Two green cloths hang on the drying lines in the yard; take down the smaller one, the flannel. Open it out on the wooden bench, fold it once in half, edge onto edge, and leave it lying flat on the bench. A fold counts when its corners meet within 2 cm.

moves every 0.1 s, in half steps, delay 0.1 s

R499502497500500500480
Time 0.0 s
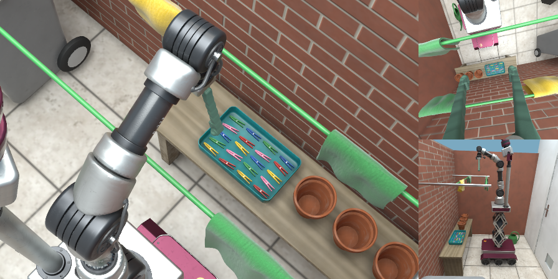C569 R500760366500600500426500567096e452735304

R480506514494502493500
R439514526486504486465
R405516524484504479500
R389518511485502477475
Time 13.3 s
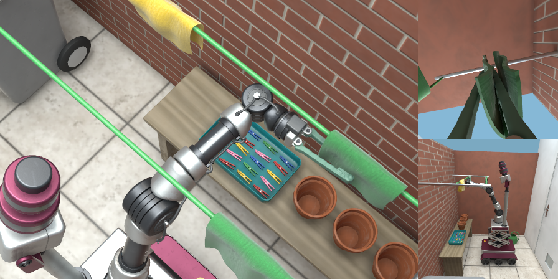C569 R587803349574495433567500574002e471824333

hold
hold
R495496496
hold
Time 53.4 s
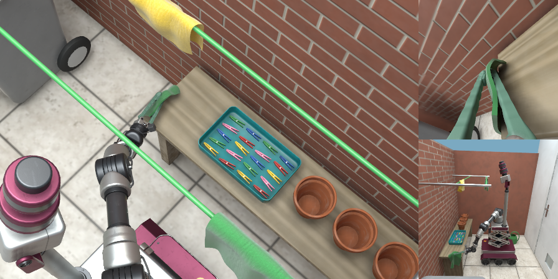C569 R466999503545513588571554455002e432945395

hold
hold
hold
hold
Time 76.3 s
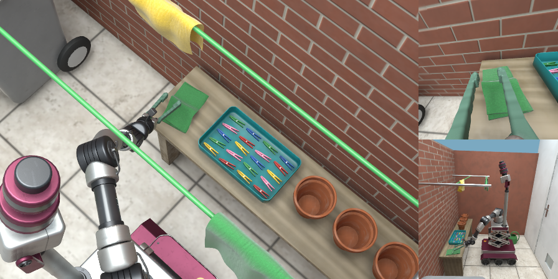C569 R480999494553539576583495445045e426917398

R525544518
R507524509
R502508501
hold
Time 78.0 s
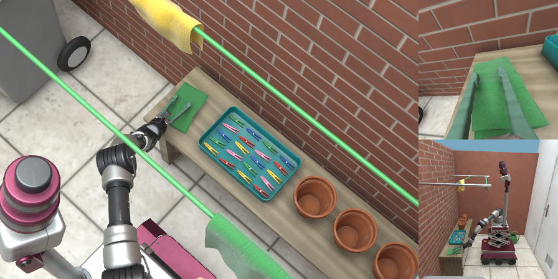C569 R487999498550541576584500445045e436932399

R501508496
R500510496
R499496497
R500494496
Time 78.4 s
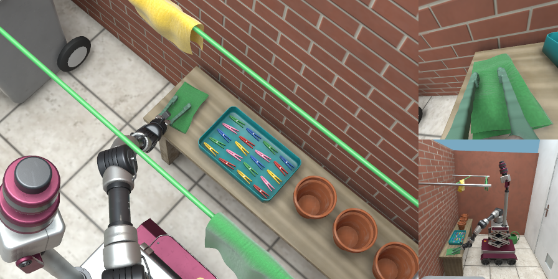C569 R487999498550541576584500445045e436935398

hold
hold
hold
hold
R496470494
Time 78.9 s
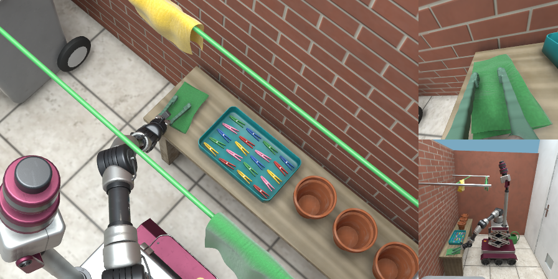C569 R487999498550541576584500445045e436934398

R489442489499500502513
R475424482
R460424474497500503532
R448424468494500504500
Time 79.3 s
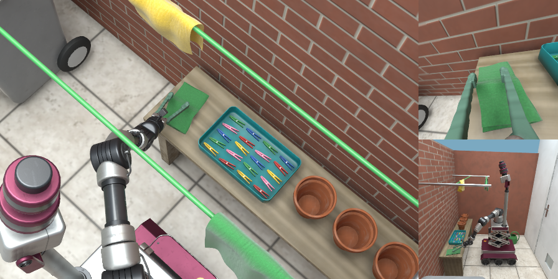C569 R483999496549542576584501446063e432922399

R437424463492500503522
R434428460492502503500
R435432463492502503500
R462458477
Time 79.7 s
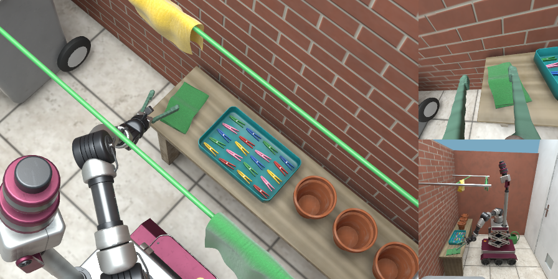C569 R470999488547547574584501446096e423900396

R486484492
hold
hold
hold
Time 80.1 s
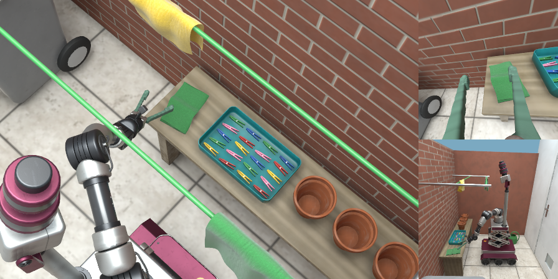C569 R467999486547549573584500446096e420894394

hold
R514516509485496505495
R527536519470494510489
R533538521467490513500
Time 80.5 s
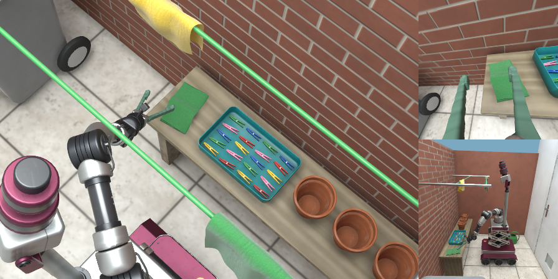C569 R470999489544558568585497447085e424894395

R525534514467486513494
R523528507468484511500
R518526503470480512495
R513522499472476511500
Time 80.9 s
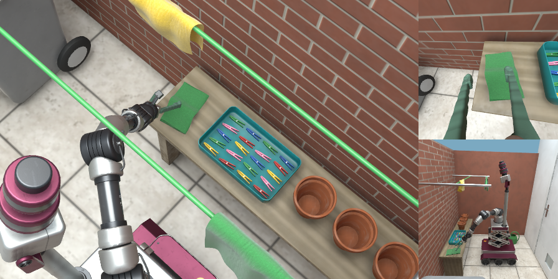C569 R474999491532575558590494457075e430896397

R516520497475474510494
R509518499479472511500
R507514498485470511500
R507512498489466511500
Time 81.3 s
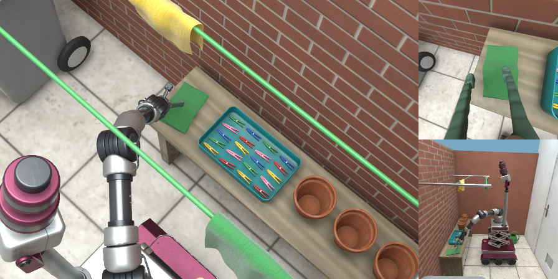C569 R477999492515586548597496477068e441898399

R506510500494464511500
R507508503498464510500
R507508505501464509500
R510510508506464507500
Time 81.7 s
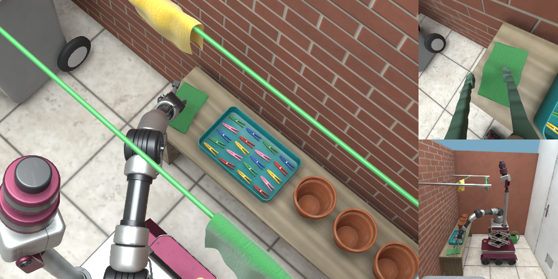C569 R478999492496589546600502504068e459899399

R512510509511464504500
R516514508516464504500
R517518511518466503500
R520538510519468501500
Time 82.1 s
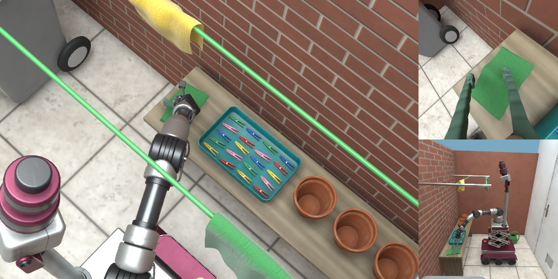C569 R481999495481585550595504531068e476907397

R519548505519470501500
R511534498513482500500
R504508495
R498496495502500501500
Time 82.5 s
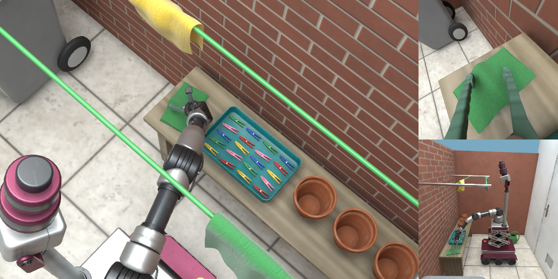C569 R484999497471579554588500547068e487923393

hold
hold
hold
R498500495
R498502495
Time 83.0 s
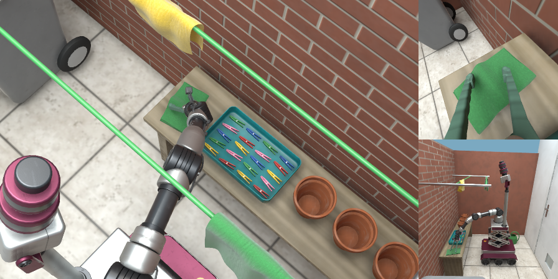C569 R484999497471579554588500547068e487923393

R498504493
R498504493
R498504493
R498504493
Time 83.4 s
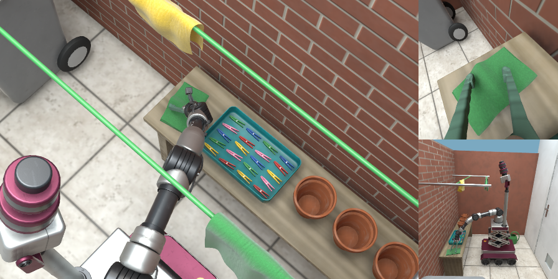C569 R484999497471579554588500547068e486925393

R498502493
R498502493
R498504493
R498504493
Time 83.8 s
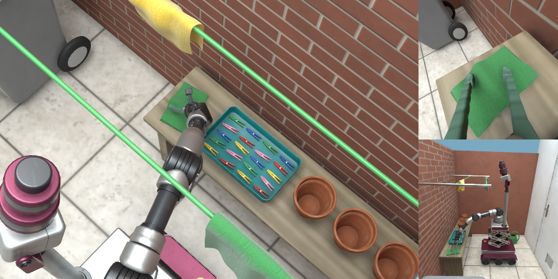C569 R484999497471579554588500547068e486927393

R498496493
hold
hold
hold
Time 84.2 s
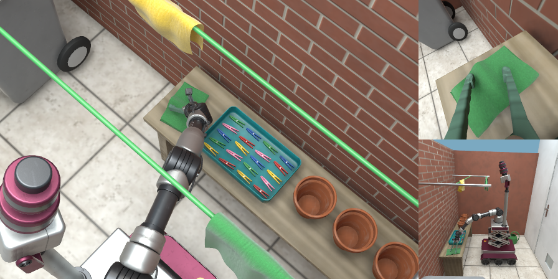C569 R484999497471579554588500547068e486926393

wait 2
R498496493500500500505
R498498493500496500500
R498498493502494501509
R497498492502494501500
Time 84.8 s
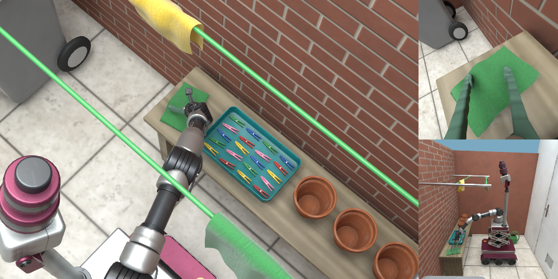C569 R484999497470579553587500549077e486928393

R497498490500492500506
R497498490500492500500
R497496492500494500500
hold
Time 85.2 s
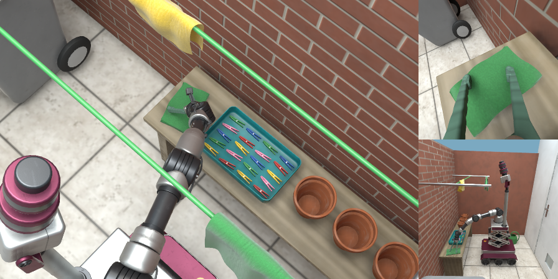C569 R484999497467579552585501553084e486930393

hold
R497496490
hold
hold
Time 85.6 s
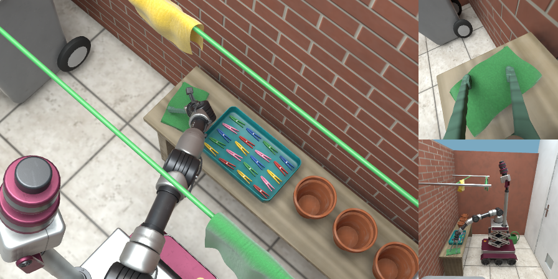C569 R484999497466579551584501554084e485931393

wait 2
R497496490500500500503
hold
R497496490503500499504
R497496490
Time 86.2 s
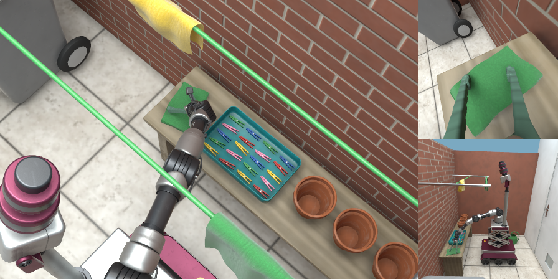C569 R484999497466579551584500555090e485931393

hold
R497494490
R497480490
R495456492
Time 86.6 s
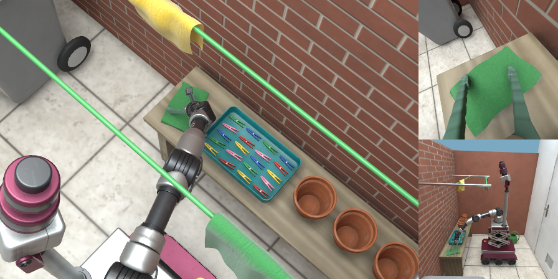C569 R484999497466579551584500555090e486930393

R483436487
R462430477
R442432467500500500503
R429438462
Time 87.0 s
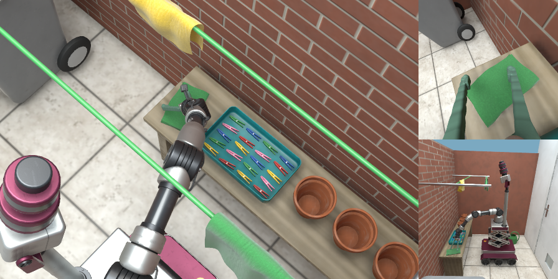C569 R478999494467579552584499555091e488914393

R421442460500500500503
R419446459
R421446460
R420446457
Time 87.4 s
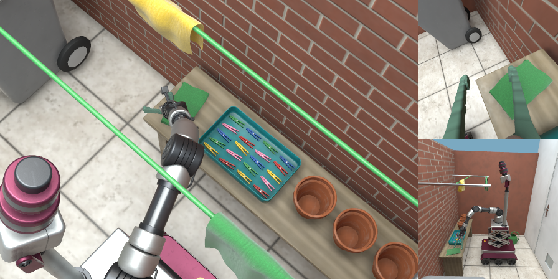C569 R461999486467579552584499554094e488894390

R432454464
R463476480
hold
hold
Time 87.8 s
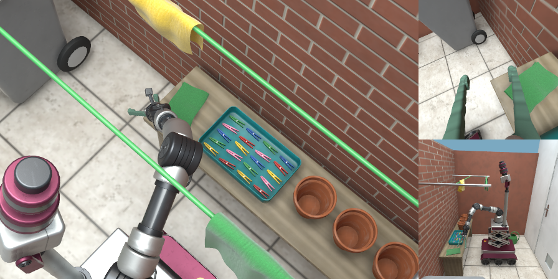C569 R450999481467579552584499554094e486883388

hold
hold
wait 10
R498498495
hold
